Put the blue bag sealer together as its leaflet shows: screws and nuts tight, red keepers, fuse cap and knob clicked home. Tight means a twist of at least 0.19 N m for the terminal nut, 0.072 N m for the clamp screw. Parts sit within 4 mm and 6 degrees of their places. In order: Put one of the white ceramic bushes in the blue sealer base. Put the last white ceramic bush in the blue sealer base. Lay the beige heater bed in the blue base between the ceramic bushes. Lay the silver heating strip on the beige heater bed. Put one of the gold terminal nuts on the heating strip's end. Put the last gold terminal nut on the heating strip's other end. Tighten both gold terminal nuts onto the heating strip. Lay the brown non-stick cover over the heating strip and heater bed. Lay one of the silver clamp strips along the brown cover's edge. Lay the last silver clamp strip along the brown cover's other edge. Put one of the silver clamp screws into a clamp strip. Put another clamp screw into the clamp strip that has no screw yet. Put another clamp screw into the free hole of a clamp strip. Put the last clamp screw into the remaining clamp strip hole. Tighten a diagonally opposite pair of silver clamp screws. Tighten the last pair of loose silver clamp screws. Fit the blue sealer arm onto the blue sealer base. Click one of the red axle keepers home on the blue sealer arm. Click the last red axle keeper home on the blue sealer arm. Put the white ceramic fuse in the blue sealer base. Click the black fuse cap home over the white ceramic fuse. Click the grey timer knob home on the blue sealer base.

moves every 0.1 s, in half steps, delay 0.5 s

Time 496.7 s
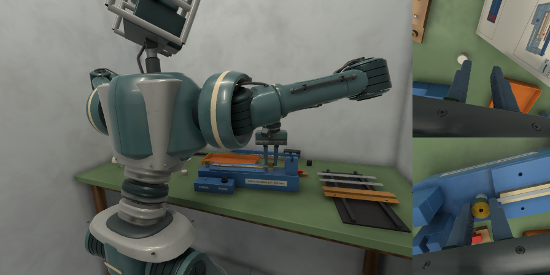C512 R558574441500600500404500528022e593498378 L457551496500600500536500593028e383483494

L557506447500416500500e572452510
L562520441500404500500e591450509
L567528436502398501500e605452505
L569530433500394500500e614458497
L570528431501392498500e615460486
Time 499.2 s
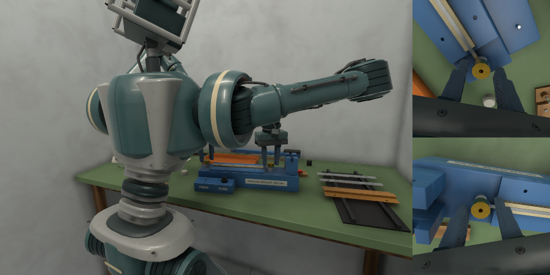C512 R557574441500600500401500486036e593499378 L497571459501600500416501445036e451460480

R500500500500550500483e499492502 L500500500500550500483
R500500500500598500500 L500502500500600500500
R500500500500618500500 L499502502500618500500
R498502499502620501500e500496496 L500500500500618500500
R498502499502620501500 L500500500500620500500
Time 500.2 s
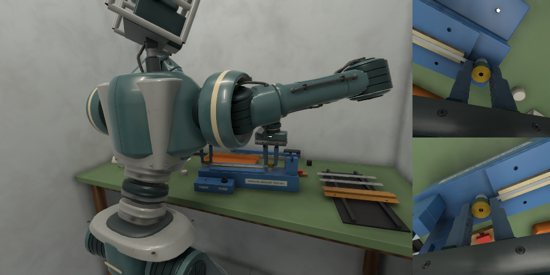C512 R558574441500600501416500554024e593498378 L497573459500600500401500513024e450465485

R497502501502620501500e499498502 L503502499498620499500e491522516
R497502501502620501500 L503502499498620499500
R497502501502620501500 L504502497498620499500
R499502502502620501500e499500502 L504502497498620499500
R499502502502620501500 L504502497498620499500
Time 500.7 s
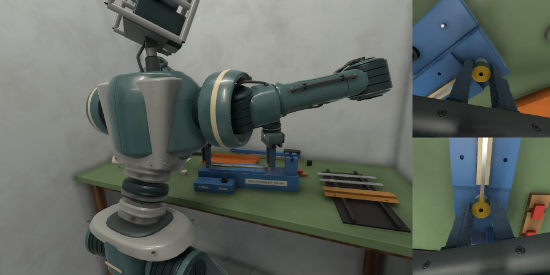C512 R558574441501600500511500599024e593498378 L496573459500600501468499595024e447473493

R499502502502620501500e499496502 L504502497498620499500e495516509
R499502502502618501500 L504502497500618500500
R499502502502618501500 L502502496500618500500
R499502502502620501500e499500502 L502502496498620499500
R499502502500620500500 L502502496497620501500
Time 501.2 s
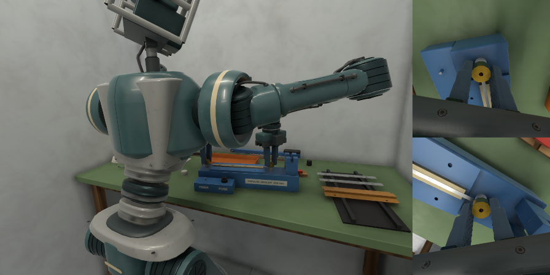C512 R557574441501600500594499533024e593498378 L496573459500600501571499570024e445480497

R499502502500620500500 L502502496499620502500e499514506
R500502500502620501500 L502502496500620500500
R500502500502620501500e499496497 L502502496500620500500
R500502500500620500500 L502502496500620500500
R500502500500620500500 L501502498500620500500e498506504
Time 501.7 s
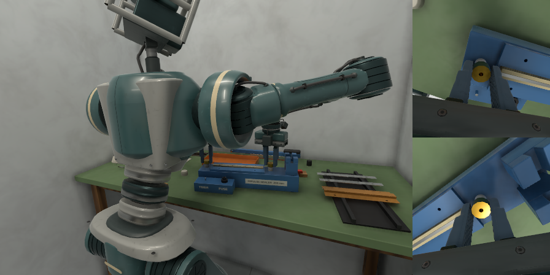C512 R557574441500600500572500430024e593497378 L497573459501600501595499467024e443484500

R500502500500612500500 L501502498500612500500
R500502500500570500500 L501502498500570500500
L501502498500526500500
R500502500500504500500
hold
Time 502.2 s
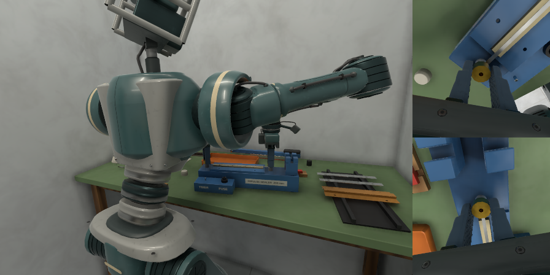C512 R557574441500600500479500402024e593497378 L497573459501600500523500403024e442489502

hold
R500502500500450500510 L501502498500450500510
R500502500500400500506e500498500 L501502498500400500506e505490496
R500502500500380500500 L500502500500380500500
R500500500500380500500 L500500500498380499500e504486493
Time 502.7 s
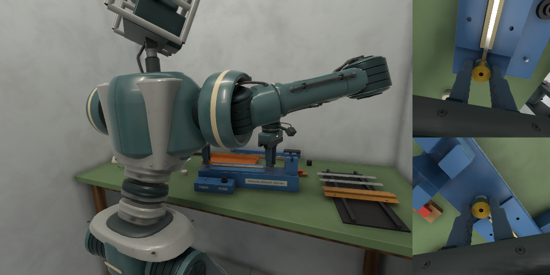C512 R557574441500600500432500427024e593497378 L497573459501600500470500405024e442490502

R500500500500380500500 L500500500498380499500
R500500500500380500500e499498502 L500498500500380500500
R500500500498380499500 L498500499500380500500
R500498500498380499500 L498500499500380500500e505484491
R500500500500380500500 L500500500498380499500
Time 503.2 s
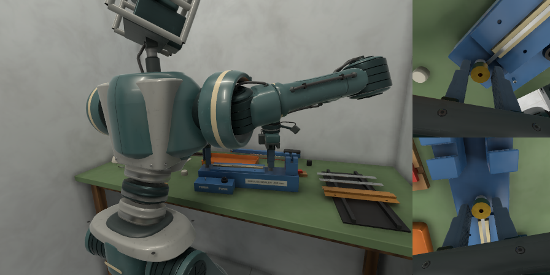C512 R557574441500600500495500400030e593497378 L497573459501600500538500407030e443488502

R500500500500382500500e499500497 L502500501498380499500e505482491
R500500500500380500500 L500500500500380500500
R500500500500380500500 L500500500500382500500
R500502500500382500500e500498500 L500500500500382500500e506482489
R500500500500380500500 L500500500500380500500
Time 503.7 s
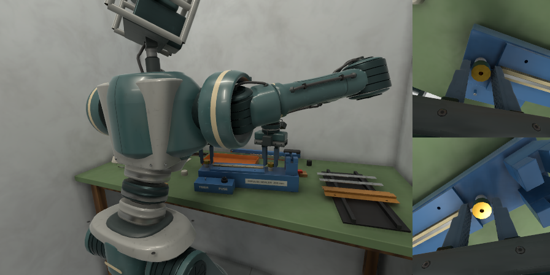C512 R557574441500600500587500451030e593498378 L497573459501600501600499493030e444484500

R500498500500380500500 L500500500500380500500
R500500500498382499500e500500500 L500500500500380500500e507476483
R502500501500380500500 L500500500500380500500
R500500500500380500500 L500500500500382500500
R500500500498382499500e500498504 L500500500500382500500
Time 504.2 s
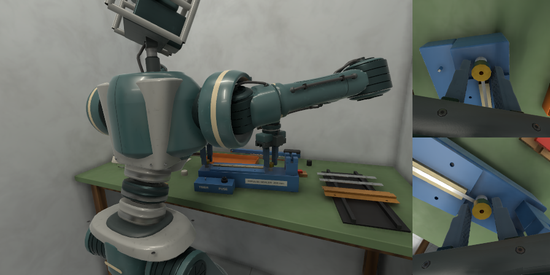C512 R557574441500600501582499557030e593498378 L497573459501600500550499587030e445480497

R500500500498380499500 L500500500500380500500
R500500500500380500500 L500500500500380500500e511468472
R500502500499380502500e500500500 L500500500500382500500
R500500500498380499500 L500498500500382500500
R500500500500382500500 L498500499500380500500
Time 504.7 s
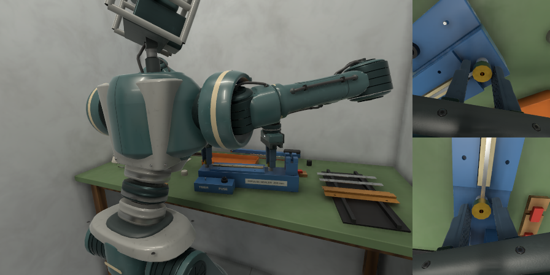C512 R557574441500600501496499600030e593499378 L497573459500600500454500589030e447474493

R500500500500382500500e498498499 L498500499500380500500
R500500500500388500500 L500500500500390500500
R500498500500428500500 L499500502500430500500
R500500500 L500500500500474500500
L500500500
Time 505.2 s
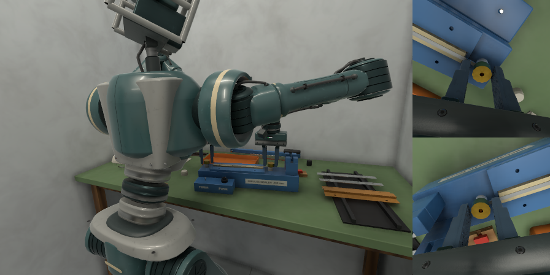C512 R557574441500600500405500530030e593498378 L497573459501600500401501487030e450466486

hold
R500500500500508500489 L500500500500510500489
R500500500500550500500 L501500498500550500500
R500500500500594500500 L500500500500594500500
R500500500500614500500e500494500 L500500500500616500500
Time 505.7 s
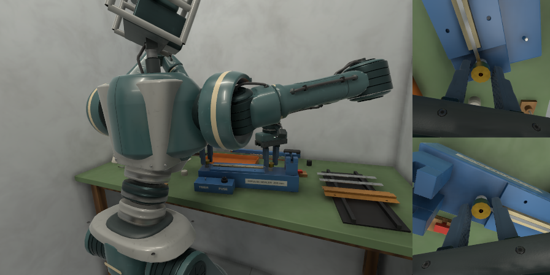C512 R557574441500600500406500466030e593499378 L497573459501600500429501429030e453460478

R498500499500618500500 L500500500500620500493
R498500499500620500493 L501500498500620500504
R498500499500620500500 L501500498500620500500
R498500499500620500504e500494500 L503500499500620500500
R498500499502620501500 L503500499500620500500
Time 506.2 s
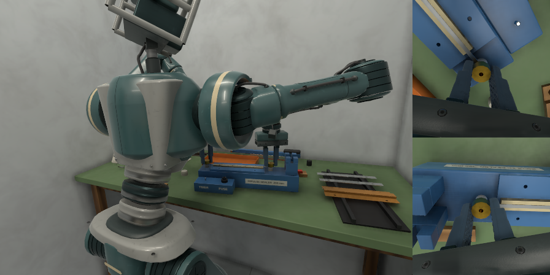C512 R557574441500600500401500513024e593499378 L497573459501600500405501469024e451463482

R497500501502620501500 L503500499500620500500e492522518
R497500501502620501500 L503500499500618500500
R497500501502620501500e499498502 L503500499500618500500
R497500501502620501500 L503500499498620499500
R497500501502618501500 L503500499498620499500e492520514
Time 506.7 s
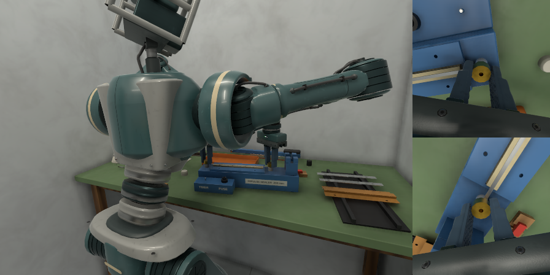C512 R558574441500600500457500590024e593498378 L496573459500600500423500564023e448472492

R499500502502620501500 L503500499498620499500
R499500502502620501500e498498504 L503500499500620500500
R499500502502620501500 L503500499500620500500
R499500502502620501500 L504500497500620500500
R499500502500620500500e499496502 L502500496498620499500e496514507
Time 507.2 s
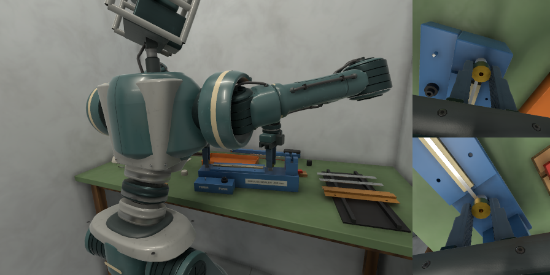C512 R558574441500600500571500571024e593498378 L496573459500600501534499594023e446478496

R499500502500620500500 L502500496498620499500
R499500502501618498500 L501500498500618500500
R499500502501620498500e500496500 L501500498500620500500
R499500502500620500500 L501500498499620502500e497510505
R500500500502620501500 L501500498499620502500
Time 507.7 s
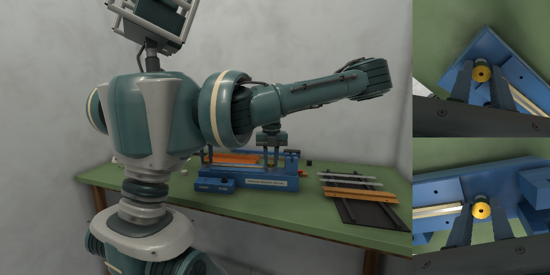C512 R557574441500600500598500479024e593498378 L496573459501600501598499522023e444484500

R500500500502620501500 L501500498500620500500
R500500500500618500500 L501500498500620500500e498510504
R500500500500610500500 L501500498500612500500
R500500500500570500500e499494502 L501500498500570500500
R500500500500526500500
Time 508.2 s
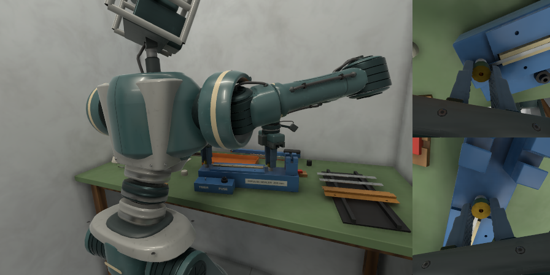C512 R557574441500600500513500401024e593497378 L497573459501600500554500416023e443487501

hold
hold
R500500500500450500510 L501500498500450500510
R500500500500402500506 L501500498500402500507e502486496
R500500500500382500500 L500500500500382500500
